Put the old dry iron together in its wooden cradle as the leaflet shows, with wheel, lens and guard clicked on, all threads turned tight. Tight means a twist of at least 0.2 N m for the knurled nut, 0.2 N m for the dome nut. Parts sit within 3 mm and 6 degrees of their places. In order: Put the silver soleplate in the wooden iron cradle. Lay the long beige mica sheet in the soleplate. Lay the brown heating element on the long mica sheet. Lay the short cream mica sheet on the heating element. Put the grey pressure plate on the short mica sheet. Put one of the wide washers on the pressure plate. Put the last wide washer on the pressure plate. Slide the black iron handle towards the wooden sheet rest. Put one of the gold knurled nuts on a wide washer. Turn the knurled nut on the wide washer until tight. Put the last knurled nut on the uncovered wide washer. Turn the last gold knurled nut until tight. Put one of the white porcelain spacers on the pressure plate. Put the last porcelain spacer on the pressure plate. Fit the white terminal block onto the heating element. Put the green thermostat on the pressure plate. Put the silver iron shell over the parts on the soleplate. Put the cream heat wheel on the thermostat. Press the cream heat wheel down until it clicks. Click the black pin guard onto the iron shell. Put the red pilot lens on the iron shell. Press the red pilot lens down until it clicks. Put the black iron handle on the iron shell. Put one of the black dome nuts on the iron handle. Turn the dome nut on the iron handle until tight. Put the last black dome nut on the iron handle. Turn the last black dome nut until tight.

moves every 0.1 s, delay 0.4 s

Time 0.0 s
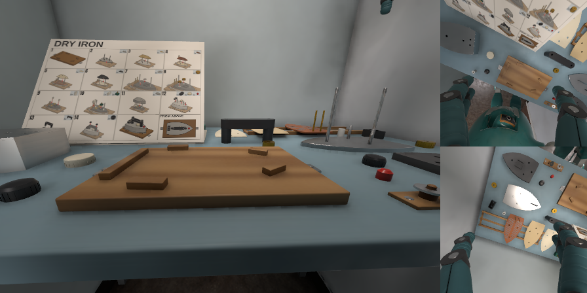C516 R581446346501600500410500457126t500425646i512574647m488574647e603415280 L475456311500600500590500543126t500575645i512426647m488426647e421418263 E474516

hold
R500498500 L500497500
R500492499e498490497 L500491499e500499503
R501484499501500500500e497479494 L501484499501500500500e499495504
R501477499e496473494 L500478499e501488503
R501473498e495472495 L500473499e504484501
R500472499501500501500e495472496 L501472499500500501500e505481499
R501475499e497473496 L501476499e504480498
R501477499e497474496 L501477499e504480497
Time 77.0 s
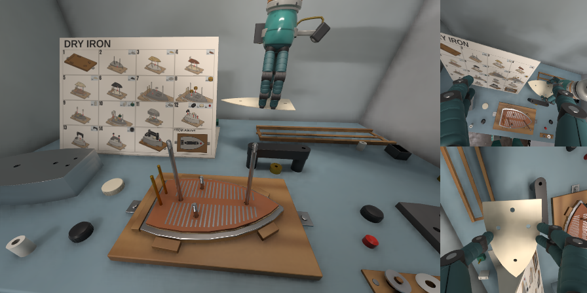C532 R530520337499600497485497401071t500458645i512546647m488545647e586444292 L471458331510587549598484509126t500575645i512426647m488426647e405430264 E492532

R498492486499474500500
R496493486500474500500
R494494486500474500500
R492496485499473500500
R490498485499472500500
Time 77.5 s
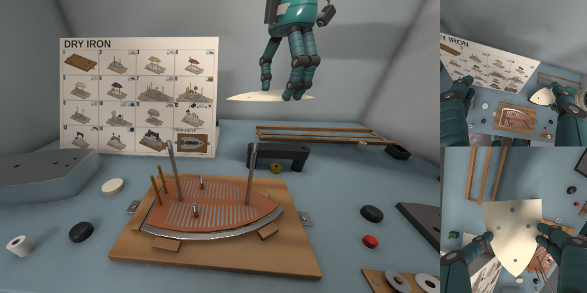C532 R530514329500600497538497408071t500458645i512546647m488545647e590441289 L471458332510587549598484509126t500575645i512426647m488426647e405430264 E492532

R489499486500470500500
R488499486500470500500e495498501
R488500486499471500500e494496501
R487499486499471501500e494499502
R487500486500471500500
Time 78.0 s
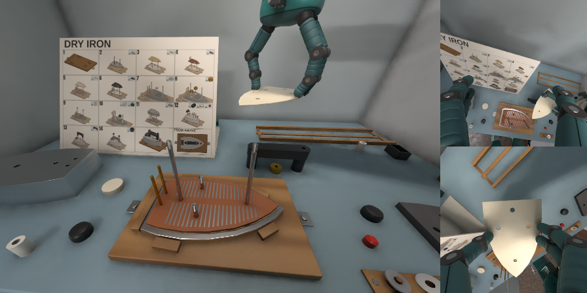C532 R526512321502600498580497440071t500458645i512546647m488545647e590441289 L471458332510587549598484509126t500575645i512426647m488426647e405430264 E492532

R487499486500471500500
R487500486500470500500
R487501486500471501500
R486500485500471501500
R486500485500471500500
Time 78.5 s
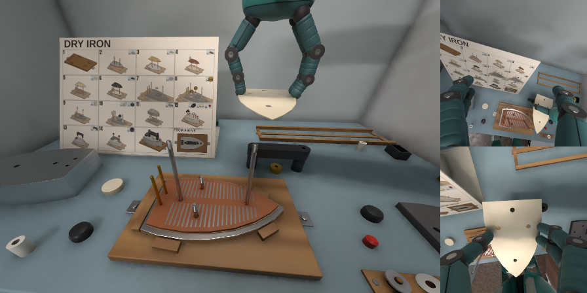C532 R519512314503600499600497492071t500458645i512546647m488545647e586441291 L471458331510587549598484509126t500575645i512426647m488426647e405430264 E492532

R486500486500471500500
R486500485500471500500e489499503
R486500484500471500500e488498502
R486500484500471500500e488500503
R485499484500471500500e488501503
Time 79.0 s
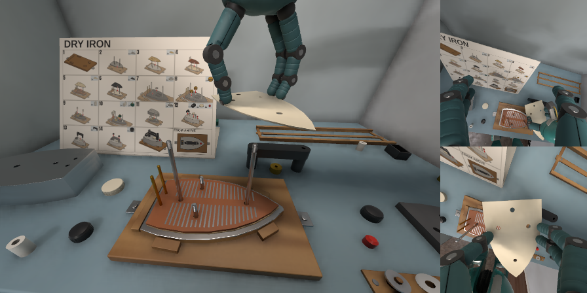C532 R511512306503600501589497546071t500458645i512546647m488545647e582442293 L471458331510587549598484509126t500575645i512426647m488426647e405430264 E492532

R485501483499471500500e487503504
R484499483500472500500
R484502483500473500500
R485503483500474500500
R487507485499480500500
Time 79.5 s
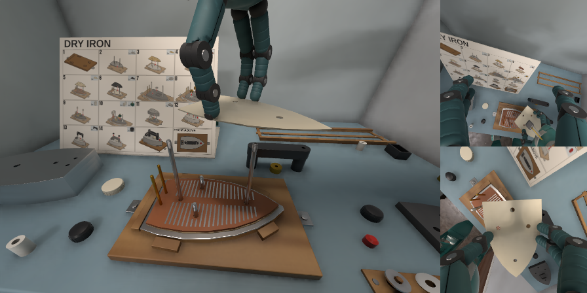C532 R503512297503600503551496586071t500458645i512546647m488545647e575442294 L471458331510587549598484509126t500575645i512426647m488426647e405430264 E492532

R489510488500486501500
R494512493500493501500
R498512497500498500500
R500508499
R500502500
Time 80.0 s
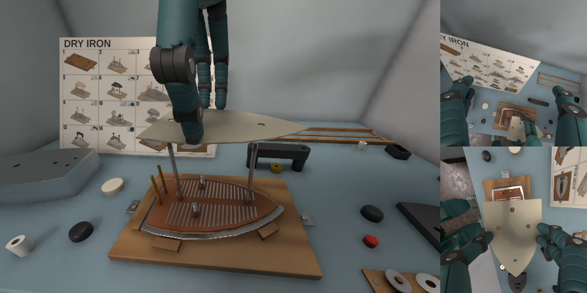C532 R495515289501600504511496599071t500458645i512546647m488545647e567445296 L471458332510587549598484509126t500575645i512426647m488426647e405430264 E492532

hold
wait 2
R501500501499499499500
hold
R500501501
hold
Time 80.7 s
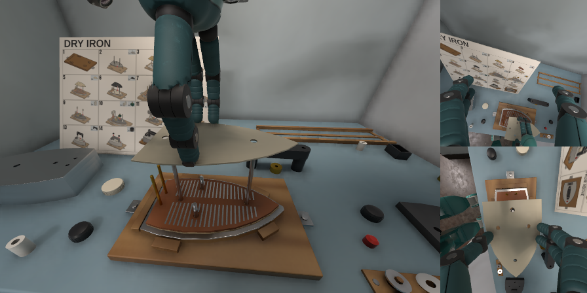C532 R495518288501600504509496600071t500458645i512546647m488545647e566447297 L471458331510587549598484509126t500575645i512426647m488426647e405430264 E492532

R500501500
R500501500
R500502500
hold
R500500500
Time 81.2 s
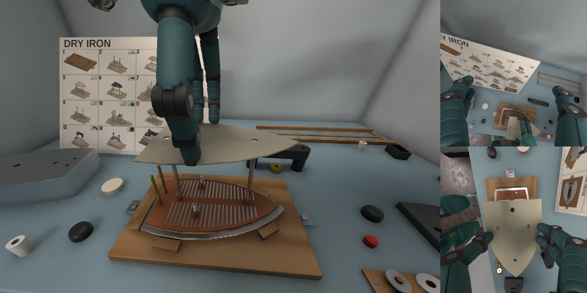C532 R495519288502600503508497600071t500458645i512546647m488545647e566447297 L471458332510587549598484509126t500575645i512426647m488426647e405430264 E492532

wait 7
R500501500
hold
R500502500
hold
hold
hold
R500500499
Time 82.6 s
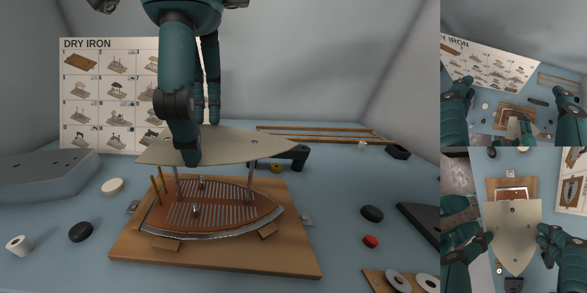C532 R495519288502600503508497600071t500458645i512546647m488545647e566447297 L471458331510587549598484509126t500575645i512426647m488426647e405430264 E492532

R500502499500501499500
R500504499
R500505500
R500505500
R500504500
R500503500
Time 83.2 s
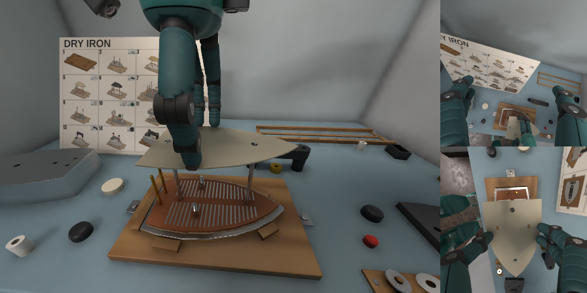C532 R495520288503600503509497600071t500458645i512546647m488545647e566448297 L471458331510587549598484509126t500575645i512426647m488426647e405430264 E492532

hold
hold
hold
hold
hold
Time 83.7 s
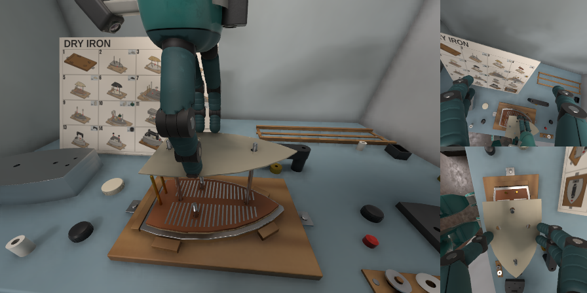C532 R495522288503600503509497600071t500458645i512546647m488545647e565449297 L471458331510587549598484509126t500575645i512426647m488426647e405430264 E492532

R499501500
hold
hold
R500501499
hold
hold
hold
R501501500
hold
R500501500
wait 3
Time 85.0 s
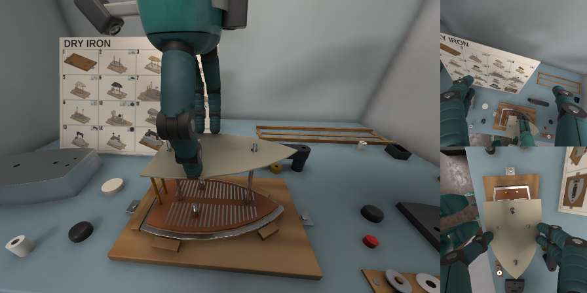C532 R495522288504600503509497600071t500458645i512546647m488545647e565449297 L471458332510587549598484509126t500575645i512426647m488426647e405430264 E492532

R499501501
R499501501501500502500
hold
R499499500500500500500
R499499500
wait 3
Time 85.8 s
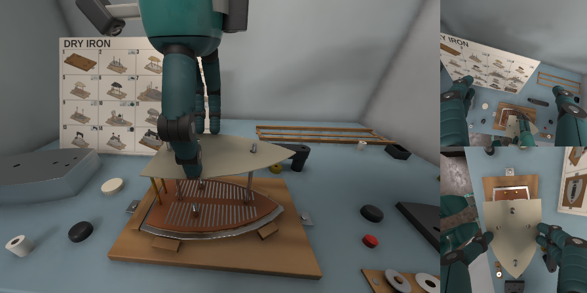C532 R495523288503600503509497600071t500458645i512546647m488545647e565449297 L471458332510587549598484509126t500575645i512426647m488426647e405430264 E492532

hold
R500505501500500501500
R500511500
R500515500
R500515500
R500516500
R500516500
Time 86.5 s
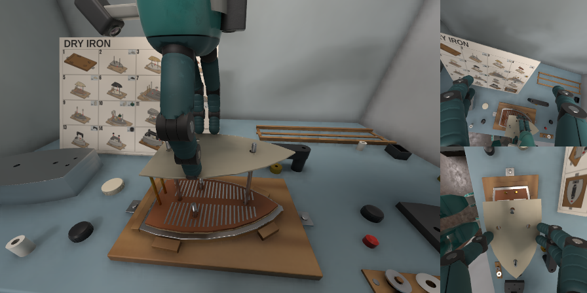C532 R495524289502600503509497600071t500458645i512546647m488545647e566451298 L471458331510587549598484509126t500575645i512426647m488426647e405430264 E492532

R500516500
R500515500500499501500
R500514500
R500510500
R500506500
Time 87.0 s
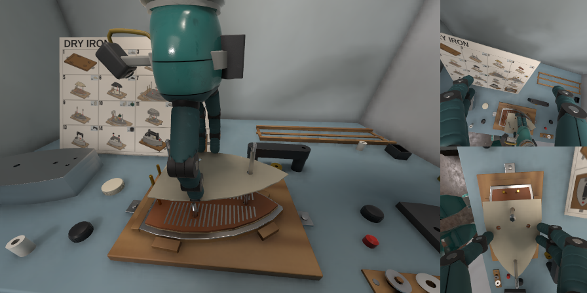C532 R495533289502600503509497600071t500458645i512546647m488545647e565456299 L471458332510587549598484509126t500575645i512426647m488426647e405430264 E492532

hold
hold
hold
hold
R500501499500501499500
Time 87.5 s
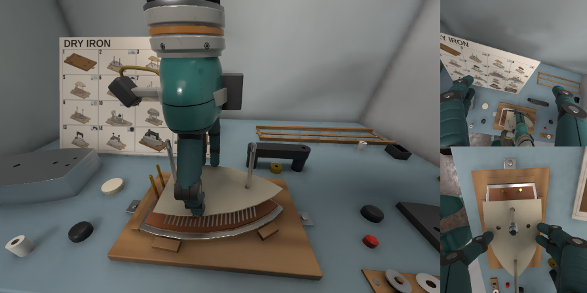C532 R495538289502600503508497600071t500458645i512546647m488545647e565459299 L471458331510587549598484509126t500575645i512426647m488426647e405430264 E492532

R500503499
R500505500
R500506500
R500506500
R500505500
R500505500
R500506500
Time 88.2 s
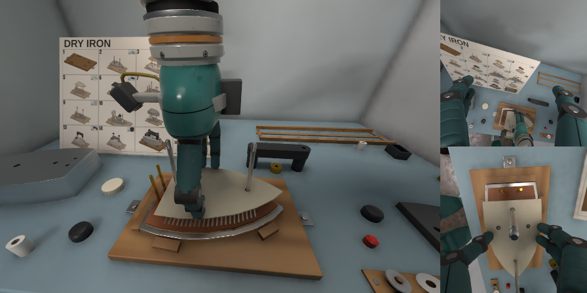C532 R495540288502600503509497600071t500458645i512546647m488545647e564460299 L471458332510587549598484509126t500575645i512426647m488426647e405430264 E492532

R500506500
R500505500
R500505500
R501505500
R501505500
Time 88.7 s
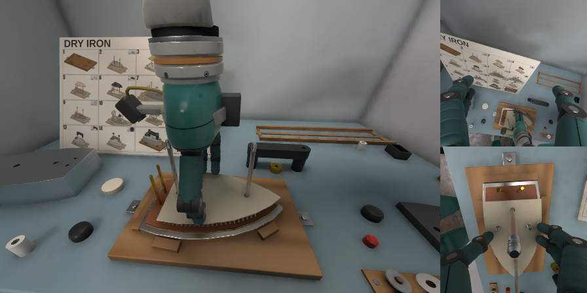C532 R495543288502600503509497600071t500458645i512546647m488545647e563462299 L471458332510587549598484509126t500575645i512426647m488426647e405430264 E492532

R500504500
hold
hold
R500501500t500534491
Rt500525495i500479498m500479497
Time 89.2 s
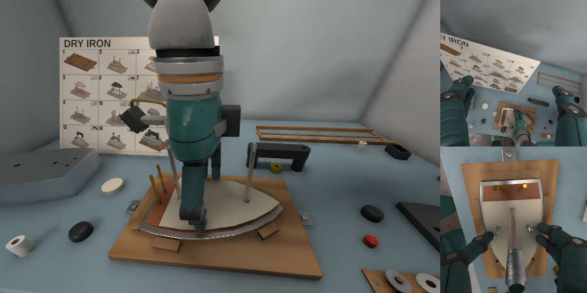C532 R495546288502600503509497600071t500458645i512546647m488545647e563464299 L471458332510587549598484509126t500575645i512426647m488426647e405430264 E492532

Rt500508499i500491499m500492499
Rt500496501i500499500m500501500
Rt500494501i500501500m500502500
Rt500493500
Rt500493500
Rt500493500
Rt500495500
hold
R500500499
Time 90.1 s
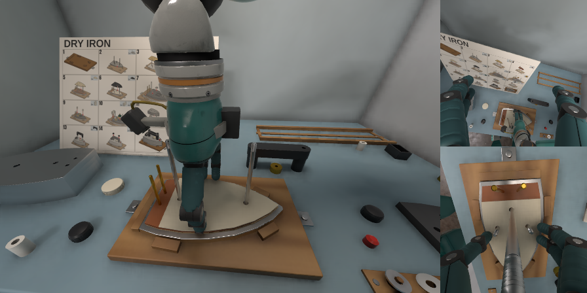C532 R495546289502600503509497600076t500453646i512547647m488547647e563464299 L471458332510587549598484509126t500575645i512426647m488426647e405430264 E492532

R500493499
R500485500
R500481501t500502500
R500483500t500503500
R500490500
hold
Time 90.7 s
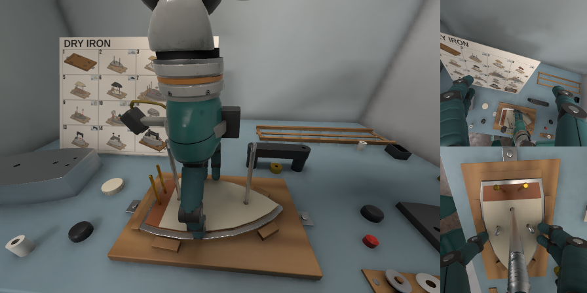C532 R495544288502600503509497600081t500449646i512547647m488547647e564462299 L471458332510587549598484509126t500575645i512426647m488426647e405430264 E492532

hold
hold
B500501497
B500504488
B500508475
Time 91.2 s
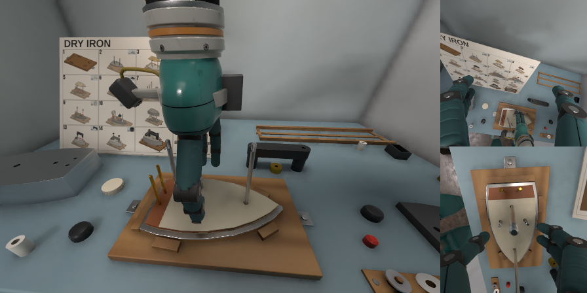C532 R495538288502600503509497600078t500451646i512547647m488547647e564459299 L471458332510587549598484509126t500575645i512426647m488426647e405430264 E492532

B499511461
B499515450
B499518441
B500520434
B500521429
B500522426
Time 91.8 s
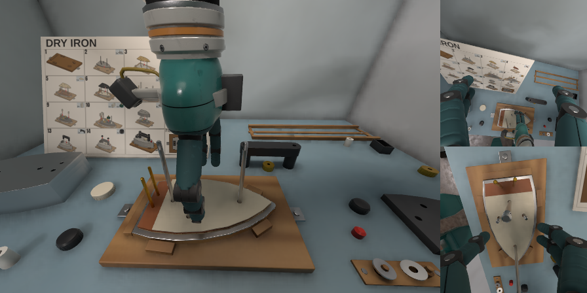C532 R495538288502600503509497600078t500451646i512547647m488547647e565459297 L471458332510587549598484509126t500575645i512426647m488426647e406430266 E492532

B500522426
B500521429
B499519435
B499517442
B500514452
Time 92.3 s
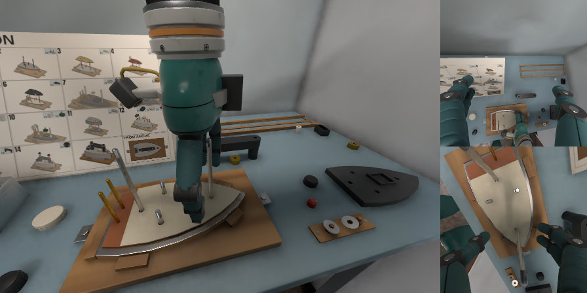C532 R495538288502600503509497600078t500451646i512547647m488547647e566459297 L471458332510587549598484509126t500575645i512426647m488426647e406430266 E492532

B500511463
B500507476
B500503489
hold
hold
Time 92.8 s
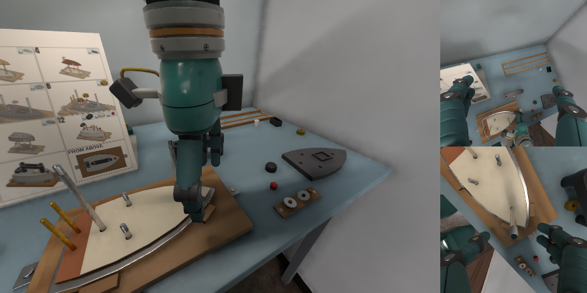C532 R495538288502600503509497600078t500451646i512547647m488547647e565459298 L471458331510587549598484509126t500575645i512426647m488426647e406430265 E492532

hold
hold
Re498493499
Re493477497
Re487465495
